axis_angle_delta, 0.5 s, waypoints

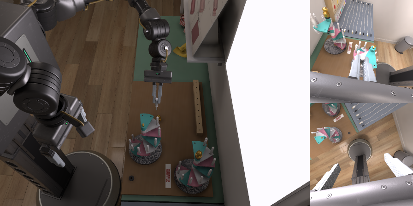R 369 -118 575, 0 0 -100, 0 -100 0, 110. L 477 247 296, 16 -77 -62, -98 -20 0, 8. Base. Camera 651 -323 1140, -17 54 -82, 96 29 -1

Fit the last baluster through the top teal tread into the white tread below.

right position: 0.0 0.0 0.0
left position: -1.5 -3.2 -0.5; rotation: -0.02 0.01 -1.00 13.7; gripper: 0.0
base: 0.0 0.0 0.0
